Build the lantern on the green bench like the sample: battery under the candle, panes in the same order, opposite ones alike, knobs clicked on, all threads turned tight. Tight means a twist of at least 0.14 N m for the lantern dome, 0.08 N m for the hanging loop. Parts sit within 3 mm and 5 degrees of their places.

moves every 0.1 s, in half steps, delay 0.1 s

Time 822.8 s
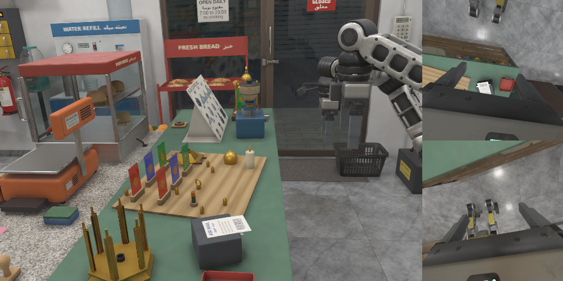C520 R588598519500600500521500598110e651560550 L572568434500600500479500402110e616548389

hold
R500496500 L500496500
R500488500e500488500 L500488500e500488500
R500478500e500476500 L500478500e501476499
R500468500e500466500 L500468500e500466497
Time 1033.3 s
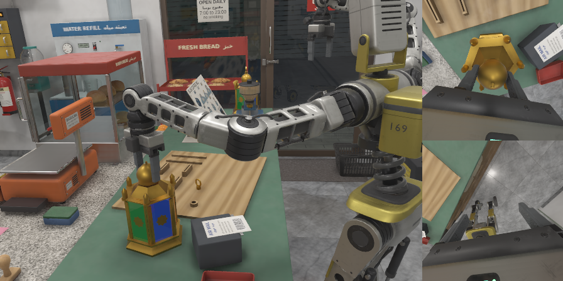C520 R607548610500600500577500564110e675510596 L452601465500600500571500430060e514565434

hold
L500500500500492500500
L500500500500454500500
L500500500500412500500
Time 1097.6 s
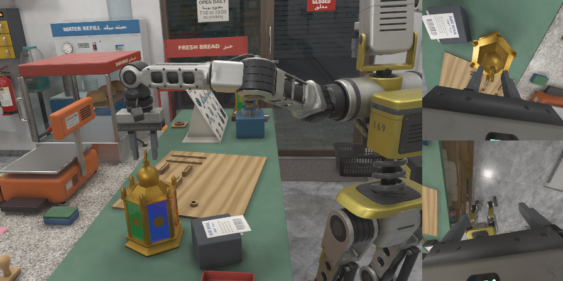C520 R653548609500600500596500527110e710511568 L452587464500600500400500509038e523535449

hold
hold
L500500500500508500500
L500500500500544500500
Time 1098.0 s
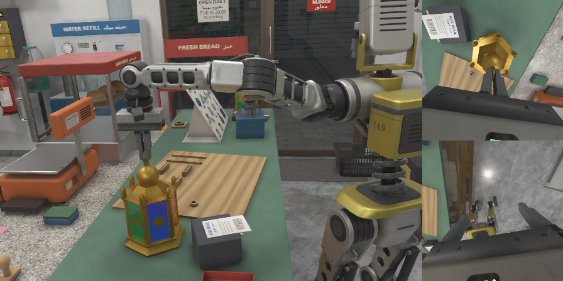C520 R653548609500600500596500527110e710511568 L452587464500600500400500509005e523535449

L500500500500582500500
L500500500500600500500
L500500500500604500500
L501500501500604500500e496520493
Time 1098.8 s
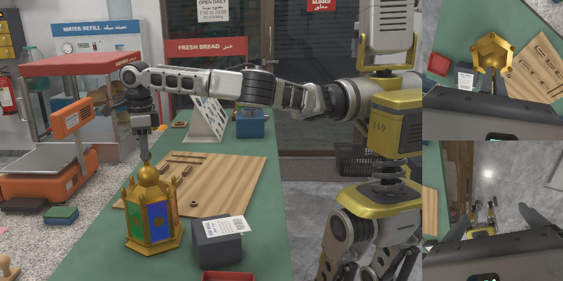C520 R653548609500600500596500527110e710511568 L452587465499600500491500600005e522541447

L501502499499606499500
L503502497500604500500e496516496
L503500497500604500500
L502502496499604499500
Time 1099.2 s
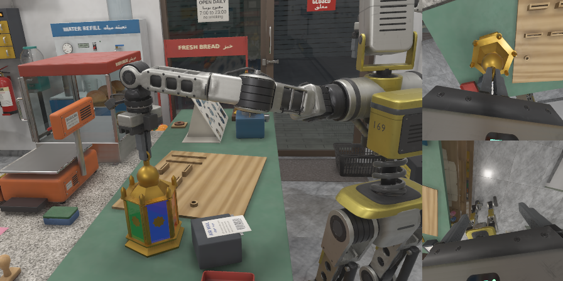C520 R653548609500600500596500527110e710511568 L452587465499600501564500576005e521543446

L502502496499604499500
L502502496499604499500
L500502497499598499500e497510500
L499502496497560500500
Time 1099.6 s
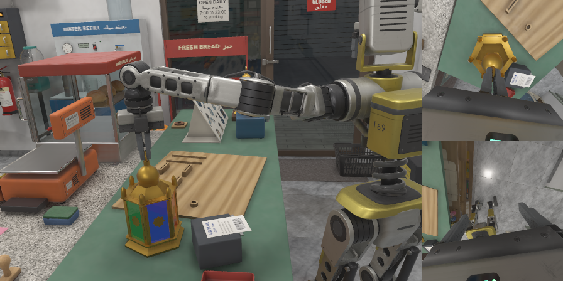C520 R653548609500600500596500527110e710511568 L452587465500600501598500518005e521545446

L499502496499520501500
hold
L500502494500500500500
hold
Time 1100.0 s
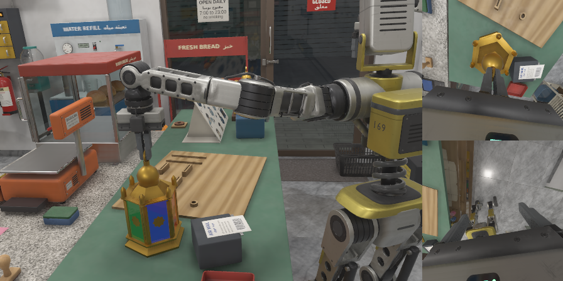C520 R653548609500600500596500527110e710511568 L452587465500600501600500490005e520546446

L499502496
L500500500500500500500
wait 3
L499500499500500500535
hold
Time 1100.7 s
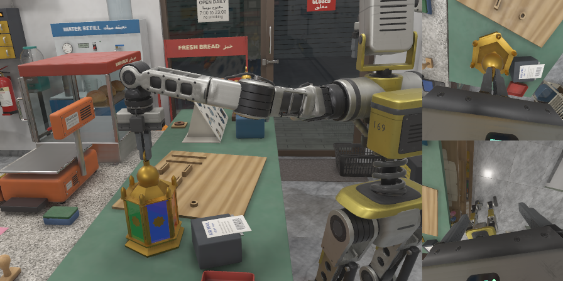C520 R653548609500600500596500527110e710511568 L452587465500600501599500490005e520546446

hold
hold
L500500500500496500500
L501500499500462500500
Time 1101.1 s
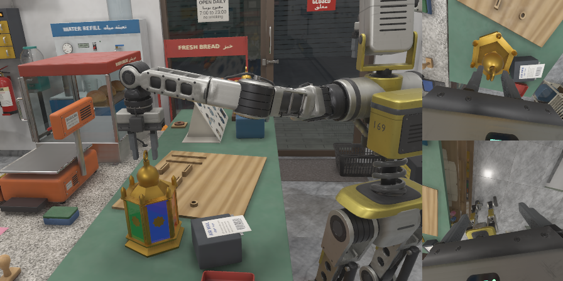C520 R653548609500600500596500527110e710511568 L452587465500600501599500490040e520546446

L500502497499420499500
L500502497499400499500
L500500500500396500500e503494500
L500500500500396500500
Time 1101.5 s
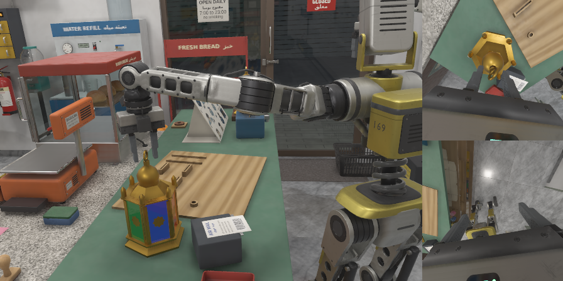C520 R653548609500600500596500527110e710511568 L452587464500600500593500538040e521544446

L500500500500396500500
L500500500500396500500
L500500500500396500500
L500500500500396500500e501492501
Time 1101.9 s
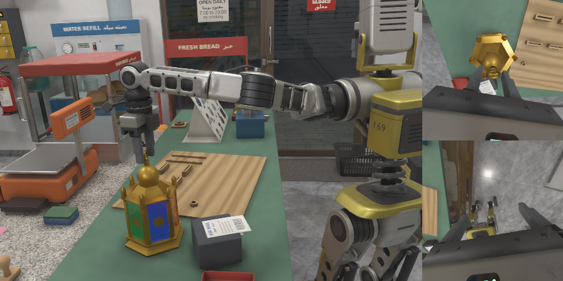C520 R653548609500600500596500527110e710511568 L452587464500600500530499595040e521542447

L500500500500396500500
L500500500500396500500
L500500500500396500500
L500500500500396500500e501488504
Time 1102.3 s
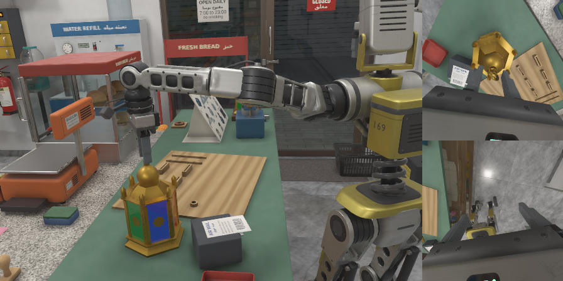C520 R653548609500600500596500527110e710511568 L452587464500600500454500589040e522539447

L500500500499396499500
L500500500500396500500
L500500500500398500500
L500498500500430500500
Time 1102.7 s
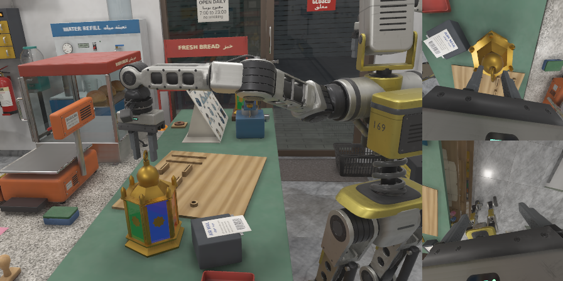C520 R653548609500600500596500527110e710511568 L452588464500600500405500530040e522536449

L500500500500472500500
L500500500
L500500500500500500460
hold
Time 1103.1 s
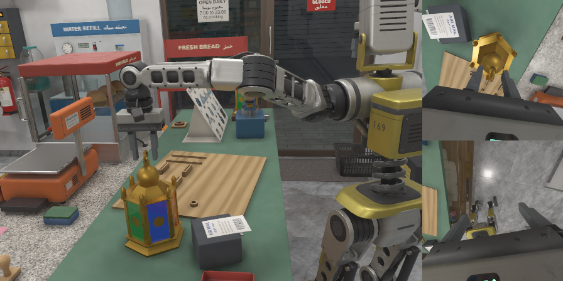C520 R653548609500600500596500527110e710511568 L452587464500600500400500509040e523534449

hold
hold
L500500500500504500500
L500500500500536500500e497514494
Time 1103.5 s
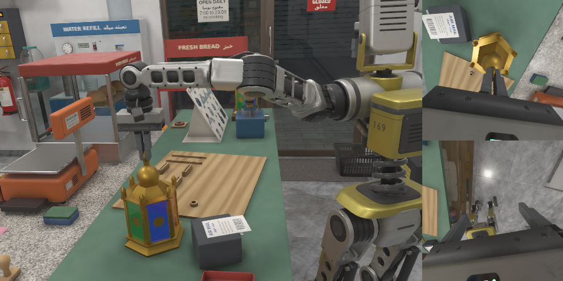C520 R653548609500600500596500527110e710511568 L452587464500600500400500509005e523534449

L500500500500578500500
L500500500500598500500
L500500500500602500500
L500500500500604500500
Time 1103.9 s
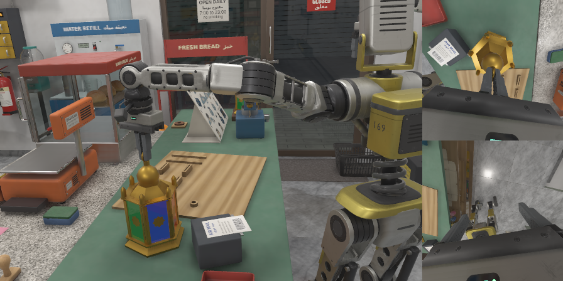C520 R653548609500600500596500527110e710511568 L452587464500600500421500561005e522537448

L501500499500606500500
L501500499500604500500e496520493
L501500499500604500500
L501502499500604500500
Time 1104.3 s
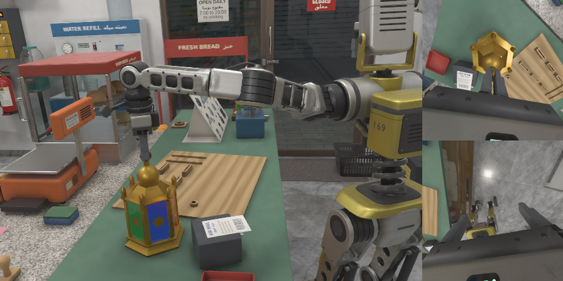C520 R653548609500600500596500527110e710511568 L452587465500600500488500599005e522540447

L501502499500604500500
L501502499499604499500
L501502499499604499500
L503502497500604500500e496516496
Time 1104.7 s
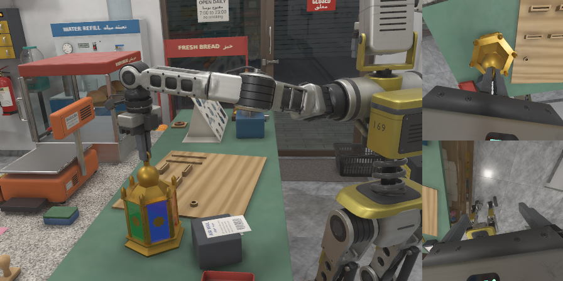C520 R653548609500600500596500527110e710511568 L452587465500600500561500579005e521543447

L502502496500604500500
L500502497499604499500
L500502497499602499535
L500502497500570500500
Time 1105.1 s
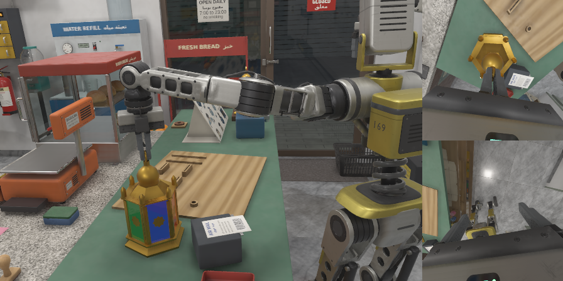C520 R653548609500600500596500527110e710511568 L452587465500600500599500513005e521545446

L500502497500528500500
hold
L500500500500496500500
L500500500500464500500
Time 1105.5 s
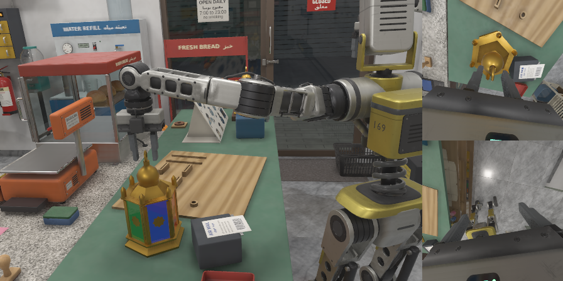C520 R653548609500600500596500527110e710511568 L452588464500600500600500491040e520546446

L500500500500424500500e500498500
L500498500500402500500
L499500501500396500500
L500500500500394500500
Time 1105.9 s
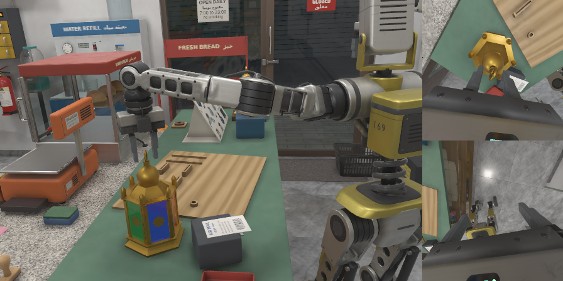C520 R653548609500600500596500527110e710511568 L452588464500600501593500537040e521545446

L500500500500396500500e501492501
L500500500500396500500
L500500500500396500500
L501500499500396500500
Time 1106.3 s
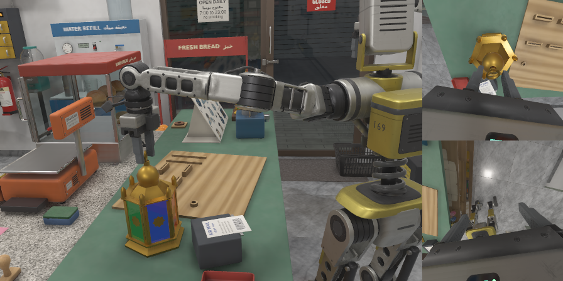C520 R653548609500600500596500527110e710511568 L452588464500600500530500595040e521542446

L500500500500396500500e500492503
L500500500500396500500
L500500500500396500500
L500500500500396500500
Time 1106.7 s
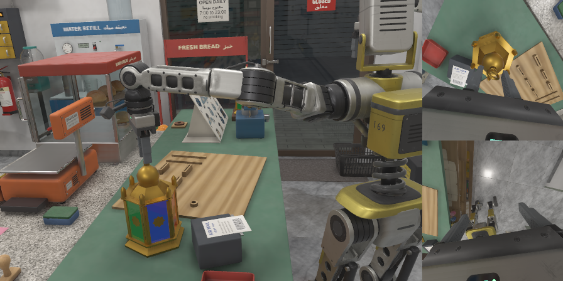C520 R653548609500600500596500527110e710511568 L452588464500600500454500589040e522540447

L500500500500396500500
L500500500500394500500e500488506
L500500500501398499500
L500500500501432499500
